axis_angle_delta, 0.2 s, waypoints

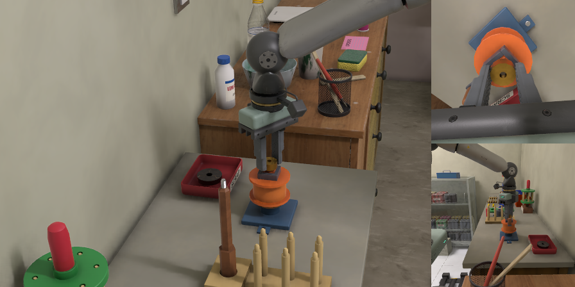R 535 35 888, 0 0 -100, 59 81 0, 30. Camera 293 1104 1518, 27 -84 -47, -96 -28 -5

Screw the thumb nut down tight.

position: 0.0 0.0 0.0; rotation: 0.00 0.00 -1.00 27.5; gripper: 0.0
